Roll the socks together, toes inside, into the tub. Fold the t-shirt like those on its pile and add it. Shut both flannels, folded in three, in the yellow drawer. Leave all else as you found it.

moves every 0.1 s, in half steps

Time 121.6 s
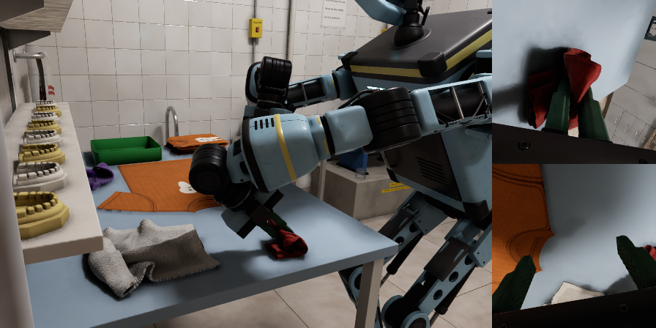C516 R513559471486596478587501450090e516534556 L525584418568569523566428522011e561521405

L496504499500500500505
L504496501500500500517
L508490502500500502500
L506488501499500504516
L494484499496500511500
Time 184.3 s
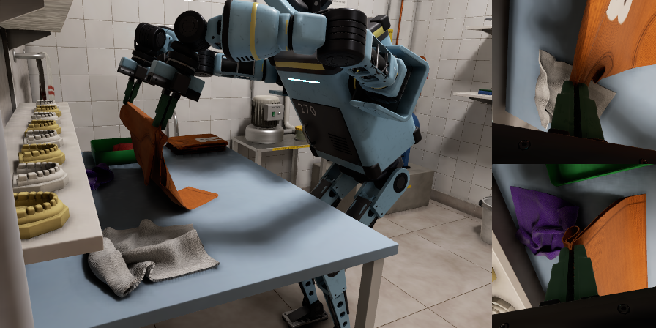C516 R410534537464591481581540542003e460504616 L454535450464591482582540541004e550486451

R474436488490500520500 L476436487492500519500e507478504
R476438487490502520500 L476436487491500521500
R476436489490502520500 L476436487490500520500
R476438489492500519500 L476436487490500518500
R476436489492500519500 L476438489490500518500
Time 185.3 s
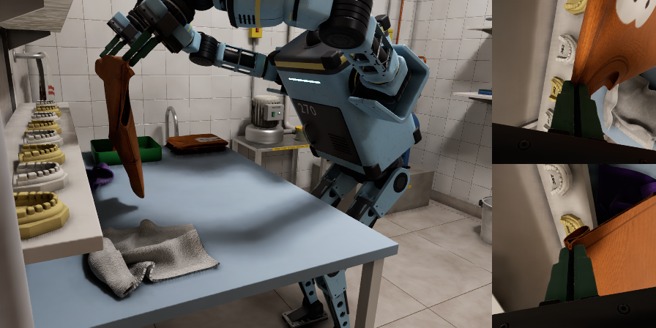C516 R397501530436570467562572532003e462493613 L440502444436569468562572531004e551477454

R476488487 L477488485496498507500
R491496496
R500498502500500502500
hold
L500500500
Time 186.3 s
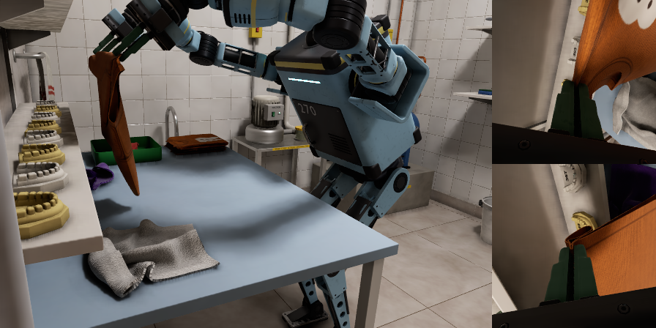C516 R394499529434567466559574531003e462493611 L437500442434567466559574531004e549478456

hold
hold
hold
hold
hold
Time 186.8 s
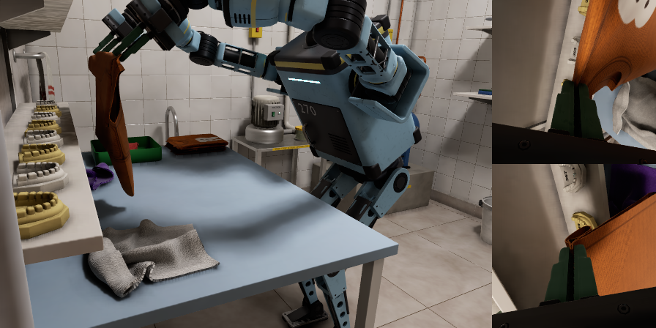C516 R394499529434567466559574531003e462493611 L437500442434567466559574531004e549478456

hold
hold
hold
hold
hold
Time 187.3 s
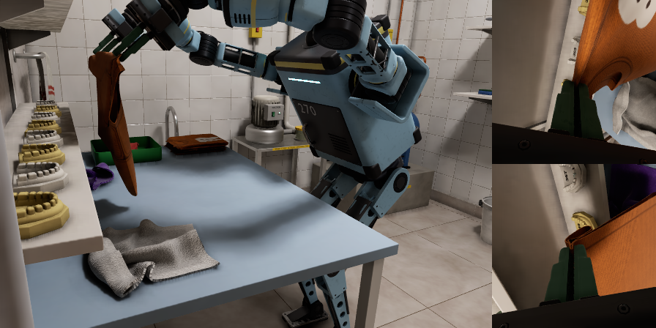C516 R394499529434567466559574531003e462493611 L437500442434567466559574531004e549478456

hold
hold
hold
hold
hold
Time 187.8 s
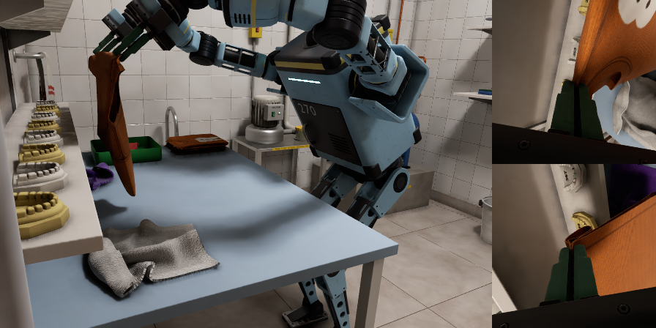C516 R394499529434567466559574531003e462493611 L437500442434567466559574531004e549478456

hold
hold
R513514507 L513512507
R526526512500502498500e493510531 L526526514500500498500
R531532517 L532532515
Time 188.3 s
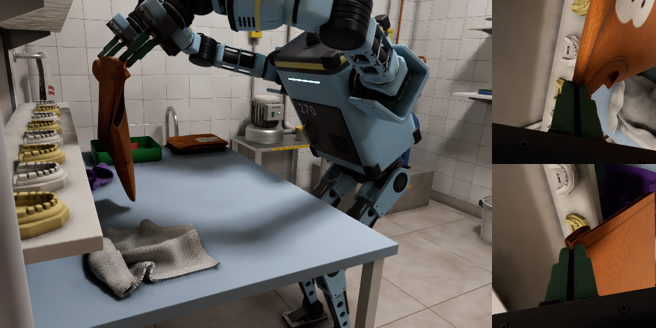C516 R397503530434567466560574530003e461494615 L441504444434567466560574531004e552478454

R531530517502500498500 L532532515502500498500e531496480
R529534516 L532532515502500498500
R529532516501500496500 L531532517
R531532517 L531532517501500496500
R532530515502500498500 L532532515
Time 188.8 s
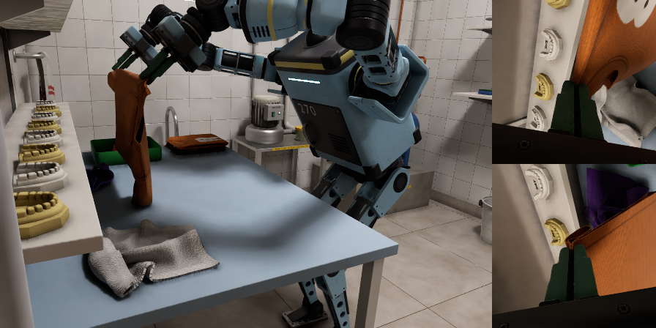C516 R406512535436569467562573531003e460499623 L449512448436569467561572532004e559478448

R531534517502500498500 L531534517501500496500
R535538518503500497500 L533536517503500497500
R535538520503500495500 L535538518503500497500
R535538518 L537538518503500497500
R535536518503500497500 L537538518503500495500
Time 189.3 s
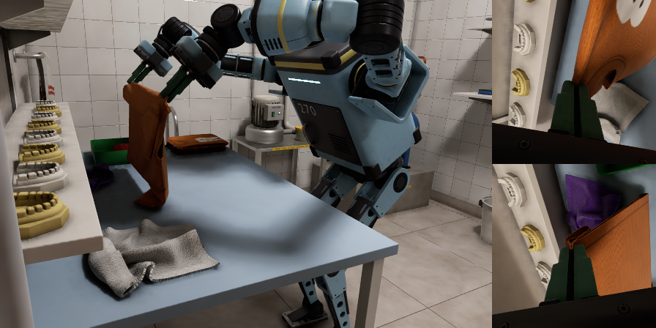C516 R415522539438571468564570532003e460504630 L459522453438572469564570533004e565480444

R535538520503500495500e501510525 L535538518501500494500
R537538518e501508523 L535538518501500496500
R535538518501500496500 L537538520503500497500
R535538518503500497500 L537538518503500495500
R535538520503500495500 L535538518
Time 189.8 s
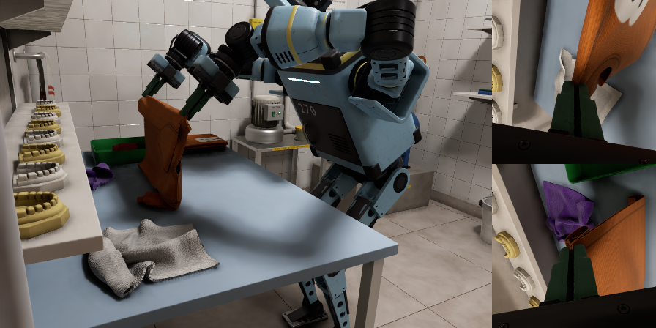C516 R425532544441574469566567534003e460507637 L468532458441575470567566534004e570483441

R535538518503500495500 L535538520501500496500e514504493
R535536518 L535538520503500495500e514504493
R537536520503500497500 L535536518e514506493
R537538520503500495500 L537538518503500497500e512512492
R535538518 L537536518501500494500
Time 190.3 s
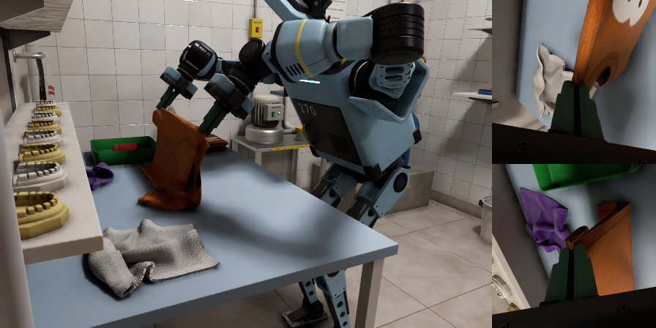C516 R435542549444578471569563535003e461511642 L478542463444578472569563536004e573485438

R534536515503500497500 L533534517501500494500
R520522510 L520522510
hold
hold
hold
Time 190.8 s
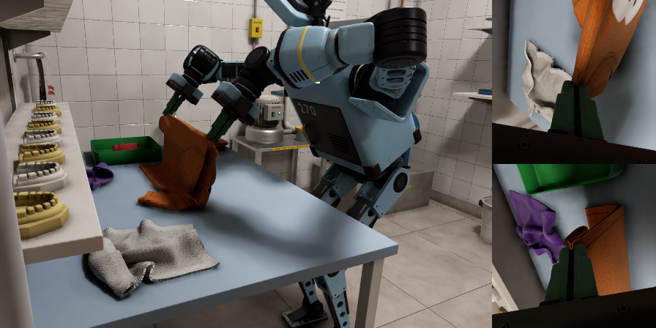C516 R438546551445579472570562536003e461513643 L482546465445579472570562536004e574487437

hold
hold
hold
hold
hold
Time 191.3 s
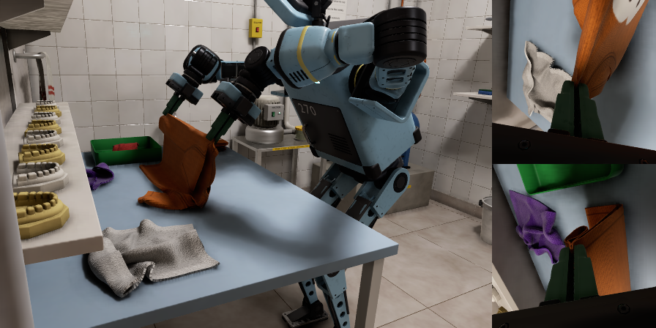C516 R438546551445579472570562536003e461513643 L482546465445579472570562536004e574487438

hold
hold
hold
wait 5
R516518510501500496500 L517518508502500498500
R533536517503500495500 L533536517503500495500
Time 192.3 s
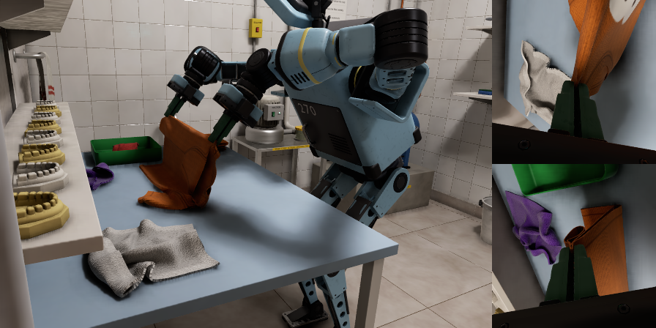C516 R441548552446580472571560536003e461514644 L484549466446580473571561536004e575487437

R541542521503500495500 L541544521503500495500
R539542521503502495500 L541542521503500495500
R539542521503502495500 L541544519504500493500e505508497
R539542521503500495500 L539542521504500493500e503510497
R539542521504500493500 L539540521503500495500e503514497
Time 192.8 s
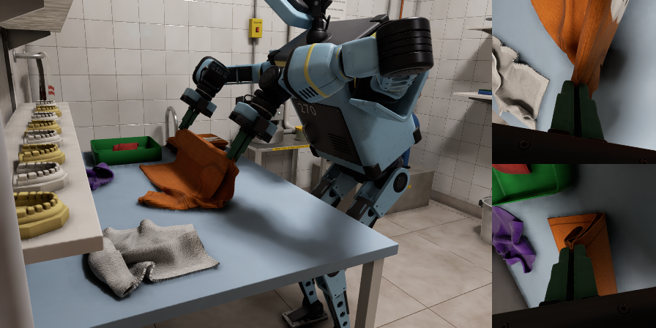C516 R451560558450583474574556537003e462519648 L495560471450583475574555538004e577491435

R539544521504500493500 L539542521504500493500
R541542521503500495500 L539544521504500493500
R541542521503500495500 L541542521503500495500
R539542521504500493500e505512507 L541542521503500495500
R539544521506500493500 L539542519504500493500
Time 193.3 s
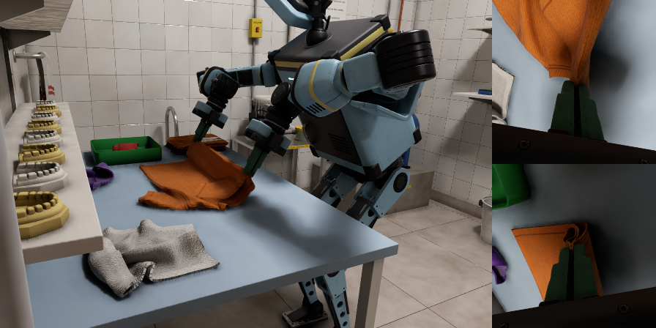C516 R462571563455586477577550539003e464524650 L506572477455587478577550540003e577497434

R539542521505500495500 L539542519504500493500
R539542521503500495500 L539542521503500495500
R539540521504500493500 L539540521503500495500e494516501
R537538520504500493500 L537538520504500493500
R535538518504500493500 L537536520504500493500
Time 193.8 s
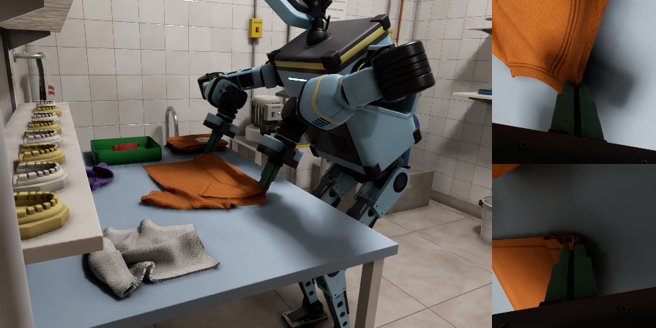C516 R472582569461590480580544541003e466529652 L516582482460590481580544541003e577502434

R533534517503500495500 L533536517502500492500
R522522511 L520522510501500496500
hold
R500502500500500498500 L502500500
R500500500
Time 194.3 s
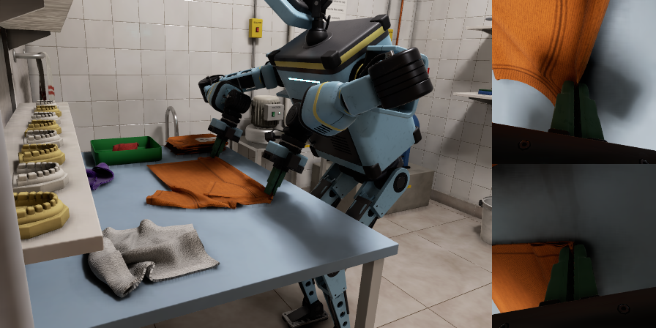C516 R476586570462591480581542541003e466532653 L520586484462591481581542541003e576505433

hold
hold
R502502500503500495510 L502500500503500495510
R505500503506500489514 L506500501506500489514
R507500504507500485500 L507500504507500485500
R509498504507500485509 L507500504507500485509
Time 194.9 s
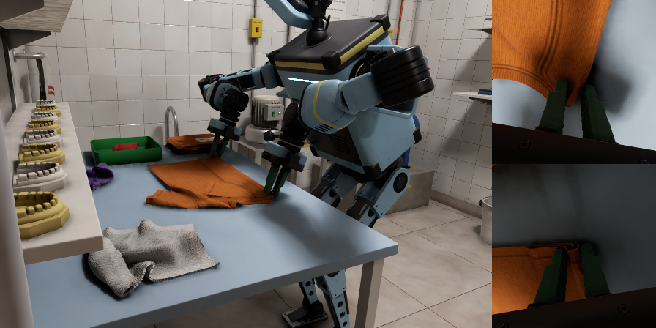C516 R477586571469594484583535543017e466531652 L521586485469594484583535543017e576504433

R507498504507500487500 L507500504507500487500
R507498504507500487500 L507500504507500485500
R511500504507500485500e498500498 L509500506507500485500e493486503
R513500505507500485504e495488497 L511500506507500485504e495486503
R513502507507500485500e497490497 L515500507507500485500
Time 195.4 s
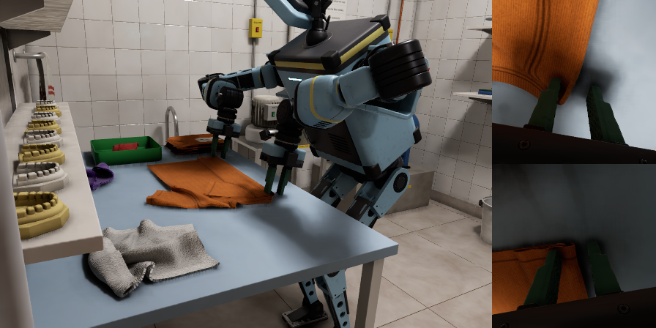C516 R480586572481598490587521544030e465530651 L523586486481598491587521544030e575501434

R513498505507500485503 L513498507507500487503
R508484502504500489500 L505484503506500489500
R498466498504500493503 L498468500504500493503
R494458499504500493500 L495460497503500495500
R495462497503500495500 L495462497503500495500
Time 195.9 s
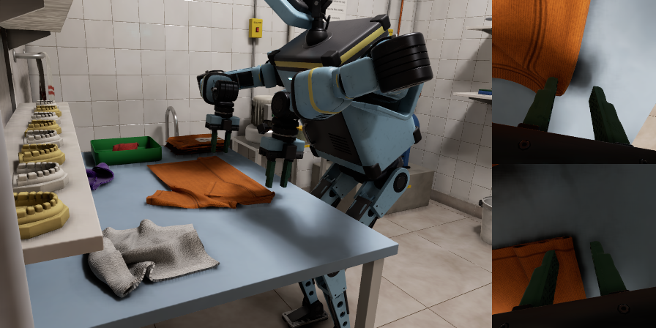C516 R481580573491599495589511545036e464527650 L524580487490599495589511545037e576498434

R497476497501500496500 L497476497
L498492500500500498500
hold
hold
R476490489 L468490497
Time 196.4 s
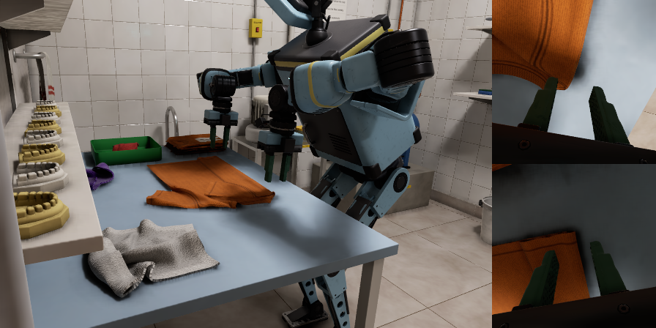C516 R480577572492600495589509545036e464525650 L524577486492600496589509545037e577496434

R452478477502500498500 L437478497500500498500e460480516
R443472471501500496500 L423472498501500496500e446478525
R443472471501500496503 L423472498503500497503e450484524
R445472472 L425470498
R445472472500500498504 L425472498500500498500
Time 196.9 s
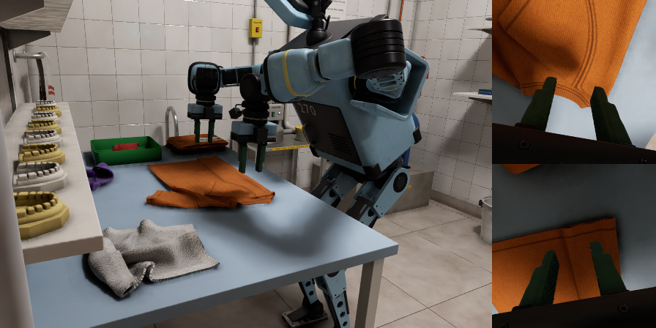C516 R466570565494600497589506545036e462521644 L505570486495600498589506545040e564492440

R443472471501500496500 L423472498500500498500
R442472473501500496505e492480470 L423472498500500498500
R445472472e493478468 L423472498500500498500
R445472472500500498500e493482464 L425472498500500498503
R445472472e494484460 L425472498502500498500
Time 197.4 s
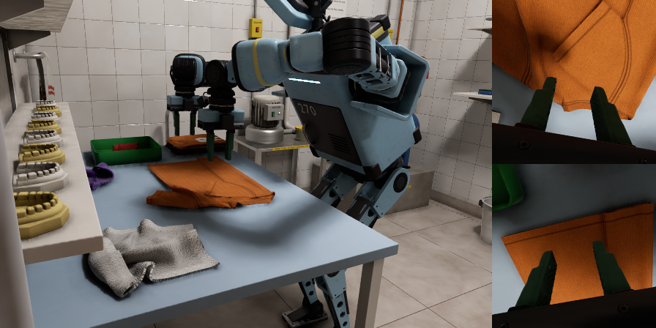C516 R450563558497600498589503546041e460517636 L484563485497600498589503545042e551491449

R443472471502500498500e496484460 L425472496
R443472471e497482456 L423472498500500498500
R445474472500500498503e499482459 L425472498
R445474472500502498500 L423472498500500498500
R448476475500502498500 L429474497500500498503
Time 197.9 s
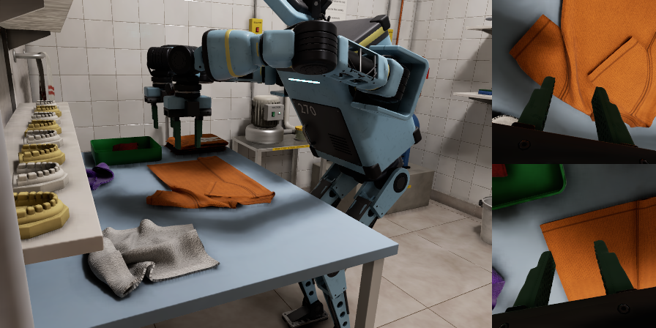C516 R435556550500600500589500545044e459512624 L463555485500600500589500545043e537492462

R467482483 L456484497
L484494499500500502500
hold
hold
L500500498
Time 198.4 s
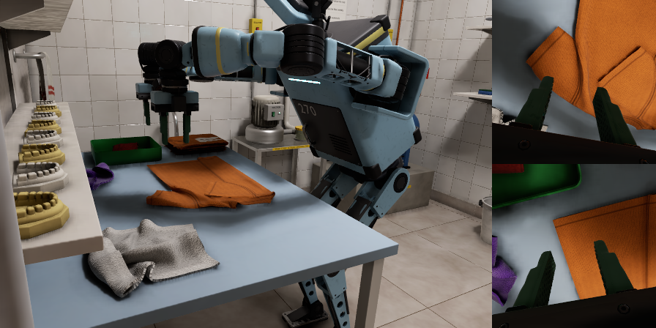C516 R431553548500600500589500545044e459511620 L458553485500600500589500545046e533493467

hold
hold
hold
R500506500e500512500 L500506500
R500520500e500546492 L500520500e499530496
R500538500500498498500e499574487 L500538500500500498500e496556489
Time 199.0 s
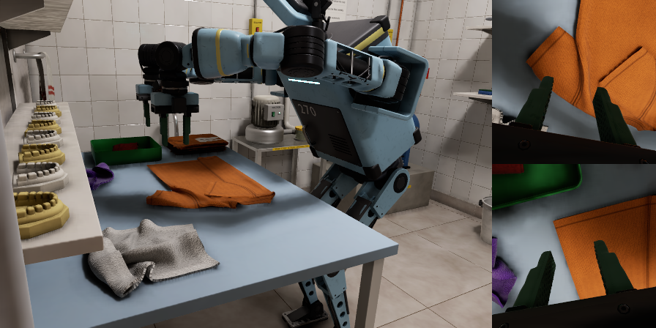C516 R431555548500600500589500545044e459515619 L458555485500600500589500545046e533495466

R500552500e499586487 L500552500e495568487
R500550500502500500500e500580490 L500550500e497566487
R500542500e500568492 L500540500e498556489
R500536500e498560491 L500536500e498550489
R500538500e497562493 L500538500e498554489
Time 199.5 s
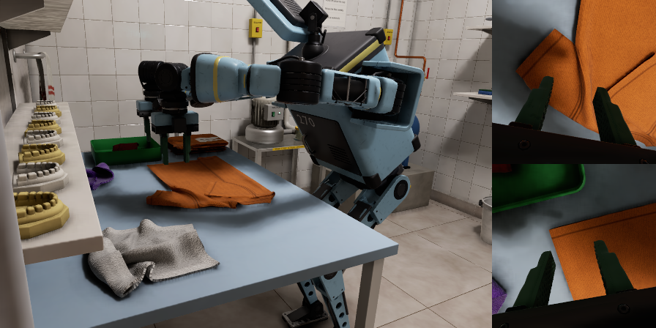C516 R431567548500600501589500545044e459535617 L458568485500600500589500545046e532512463

R500538500e498566491 L500538500e496556489
R500530500e498564489 L500530500e496554489
R500512500e500544490 Le498538491
Re501518494 L500500500500500502500
hold
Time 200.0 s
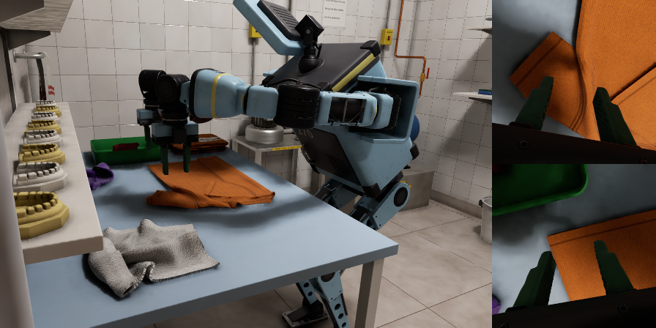C516 R431573548500600500589500545044e458548614 L458573485500600500589500545046e531523461

R500502500500500500500
R500504500
R500504500500500500497 L500502500500500500497
R495508497 L488508489
R486516491500500500496e498486500 L469516475500500498495
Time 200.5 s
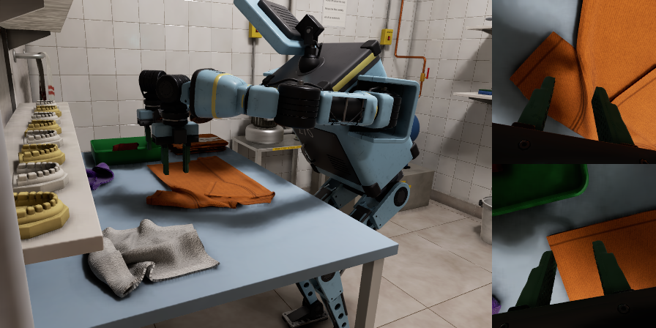C516 R430574548500600500589500545041e459548614 L457574484499600500589501545043e531523461

R481522486e496478499 L456524466
R478522487e497478497 L455524464
R482520488e499484496 L458522466
R484518488e499484496 L462520469
R486516491e499486494 L469518475
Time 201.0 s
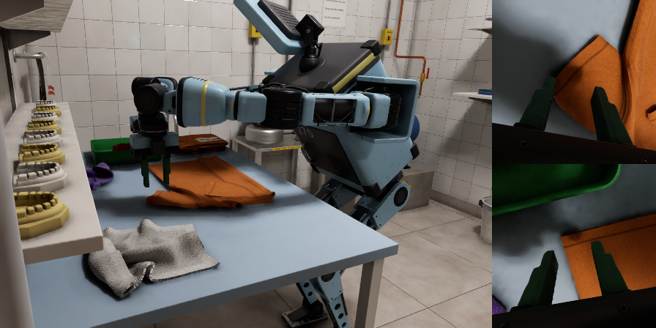C516 R426579545500600501589500545038e458543613 L446580475501600500589499545041e522526474

R491508496498500500497 L483510486500500502497
R498502498
L500500498500500500500
hold
hold
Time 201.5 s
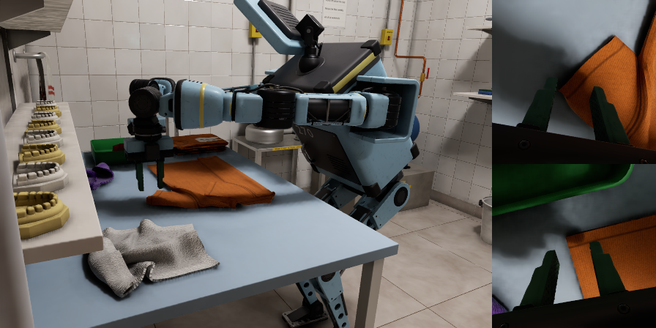C516 R424581544500600500589500545035e458542612 L443581473500600500589500545038e520527479

hold
L500500500
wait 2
R500510500 L502510502
R500522500 L501522504
R500526500 L502528502
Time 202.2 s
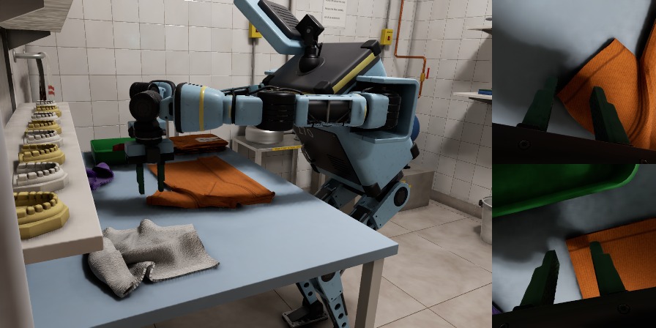C516 R424584544500600500589500545035e458543613 L444584474501600500589499545038e520528479

R500524500 L501524504
R500524500 L503524505
R500524500 L503522505500500502500
R500514500 L502514500
L500504500
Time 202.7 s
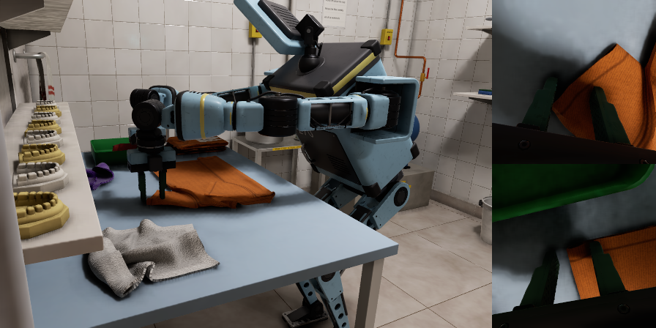C516 R425588544500600500589500545035e458546613 L444589474499600500589500545037e521531476

hold
R500504500
R500504500502500500496 L500502500500500500494
R502504500 L502502500
R504504501500500500494 L502504500500500500492
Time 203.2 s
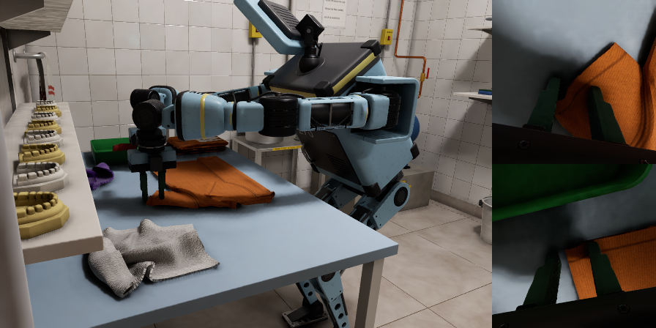C516 R425588544500600501589500545026e458546613 L444589475500600500589500545025e522531475

R504504501 L503504503
R503504503500500500495 L503502503500500500496
R505504503 L504502501
R505504503500500500493 L504504501500500500494
R505504503 L505504503
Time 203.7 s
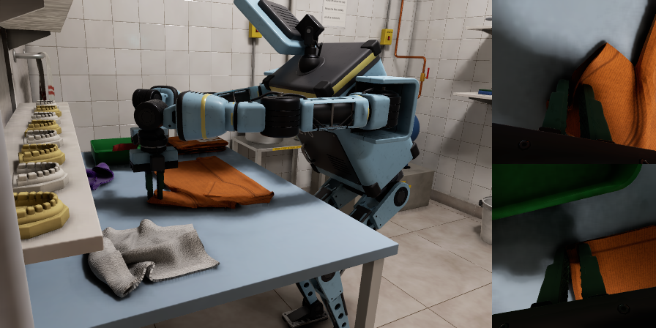C516 R426588545500600500589500546013e458546614 L446589475499600500589500545014e523531473

R503506503500500500497 L503504503500500500496
R503506503 L503504503
R503506503500500500496 L504504501500500500497
R505506503 L506504501
R503506503500500500495 L506504501
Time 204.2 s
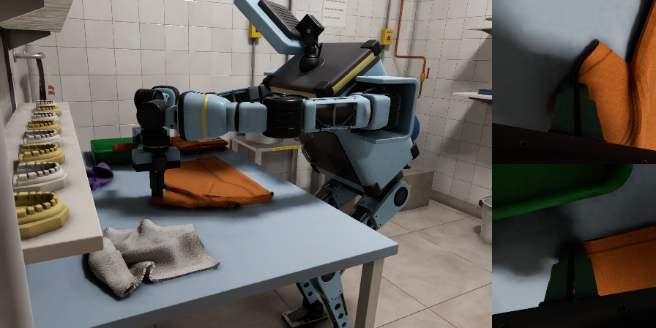C516 R427588545500600500589500546003e458547615 L447589476499600500589501545003e524531471

R505506503 L505504503
R505506503 L503504503
hold
L502504500
hold
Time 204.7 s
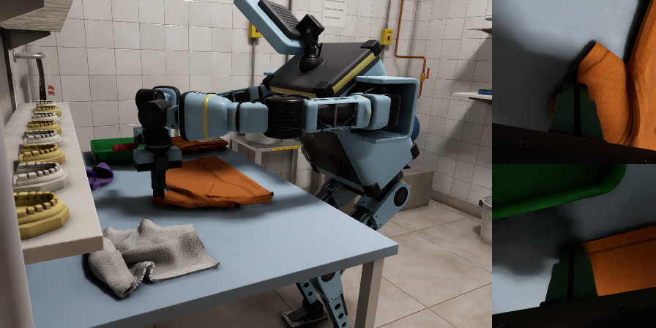C516 R428588546500600500589500546003e458547616 L448589476499600500589501545003e525531470

hold
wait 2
R502498502499500504500 L502488500498500502500
R503492503496500507500 L504474501497500505500
R503486503494502507500 L503462503496500507500
R503484503496500507500 L503462503496500509500
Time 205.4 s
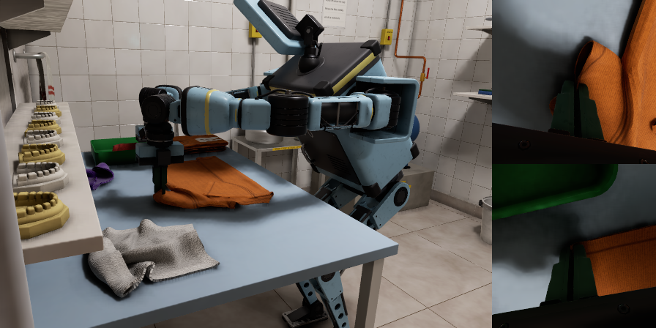C516 R429586546496600498589505545003e458547618 L448584476496600498589504545003e527528466

R503484503496500507500 L503462503496500509500
R504484501496500507500 L504466501496500507500
R502490500497500505500 L502478500
L500492500
R500500500
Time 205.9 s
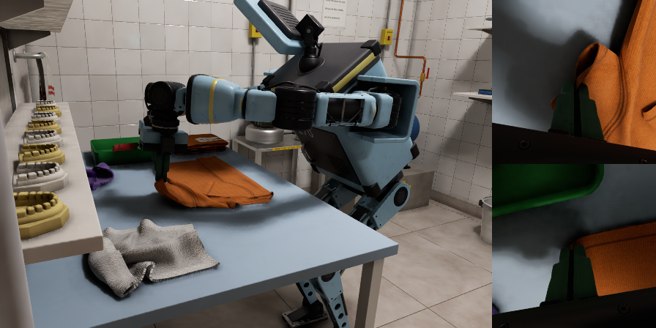C516 R429583546491599495589511545003e458547621 L449577477491599495589510545003e529525463

hold
hold
hold
hold
R503496503499500504500 L513488507497500503500
R507492504496500507500 L528474514496500507500
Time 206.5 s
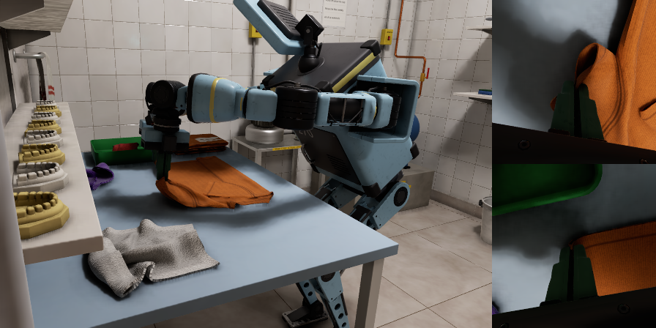C516 R430583547489599495588512545003e458547621 L450575478489599494589512545003e530524462

R511490506496500509500 L537466518496500509500
R511492506496500509500 L537468518496500509500
R511492506496500509500 L537472520494500509500
R512492509494500511500 L541474521494500511500
R517492508493500513500 L544476522494500511500
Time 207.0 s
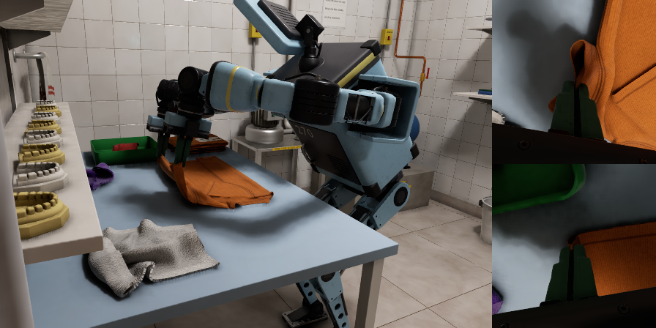C516 R433580549479597490587523545003e458547627 L461567483479597489587524544003e539519452

R517492508493500513500 L544478522496500511500
R516494510496500511500 L544486524496500511500
R516496510496500511500e502498527 L546492524494500511500
R518498510493500513500 L548496525494500511500
R516498510493500513500 L548498525493500513500
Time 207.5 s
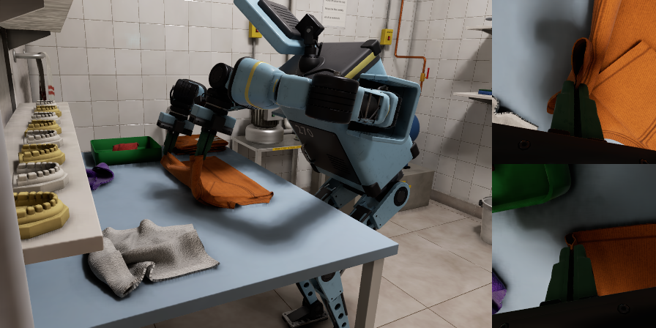C516 R438579551468593484583536543003e459548634 L474564489468593484583536542003e547517446

R516502510496500511500 L548506525494500511500
R517504508496500511500 L546512524496500509500
R517506508494500511500 L544514522496500509500
R517506508494500509500 L542516521494500509500
R514508509496500509500 L539522521494500509500
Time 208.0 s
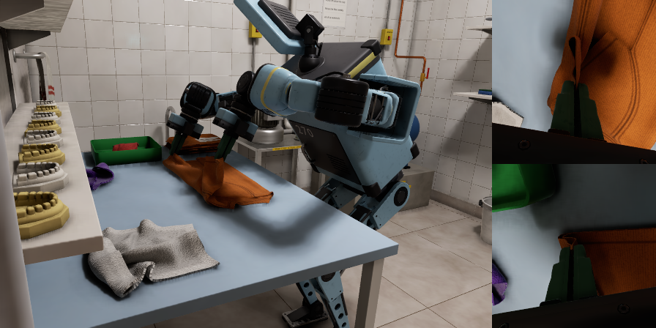C516 R443580553460589479579546541003e460550640 L486567496459589479579546540003e551518443

R513510507496500509500 L535530518496500507500
R511510506496500507500 L533532517496500507500
R511510506496500507500 L531532517496500507500e498510500
R509510504496500507500 L524530513496500507500
R505512503496500507500 L517530508497500505500
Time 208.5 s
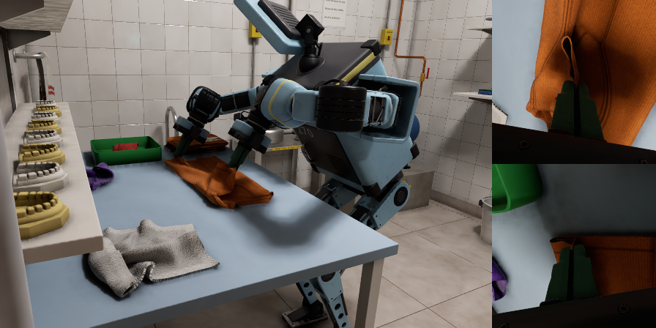C516 R446582555453585476576553539003e461552643 L494576500452585476576553538003e551521442

R503510503496500507500 L513530507497500505500
R503510503496500507500 L511530506497500505500
R503512503 L507534504497500505500
R502514500499500504500 L505536503
L504524501500500502500
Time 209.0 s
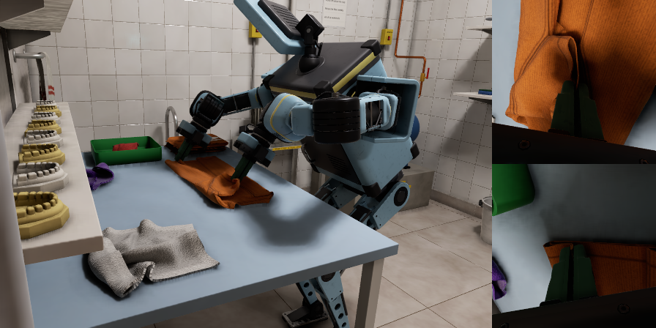C516 R446586555449582474573557538003e463554645 L496584501449582474573557537003e550527443

hold
R500500500 L500500500
hold
hold
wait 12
R503500503 L507502504504500493500
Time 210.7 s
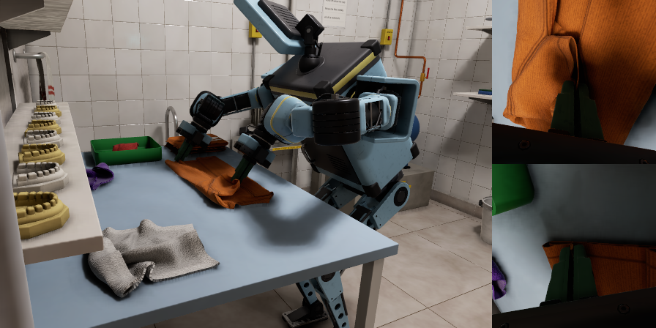C516 R446586555449582474573557538003e463554645 L496585501449582475573557537003e550528443

R507500504500500498500 L517502508507500487500
R509500504501500496500 L520500510507500485500
R509500504503500495510 L520500510508500483506e500488500
R509500506506500491507 L515500507508500483500
R507498504507500487511 L509500504507500485508
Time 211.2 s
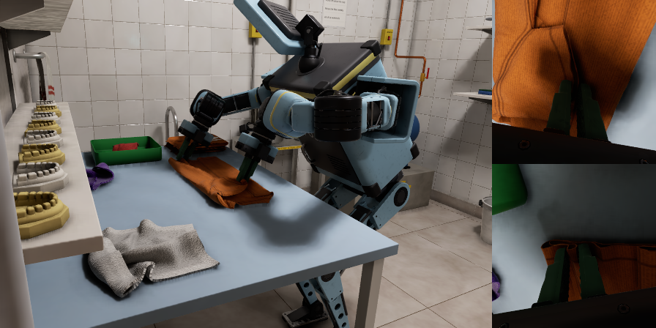C516 R449585557454586477576552539009e462554645 L501585503462590481581543541015e550526443

R507500504508500483500 L507500504507500485500
R507498504508500483513 L507500504507500485508
R507498504507502485500 L507500504507500487500
R507498504507500485500 L507500506507500487500
R511498504508500483500 L509500506507500487500
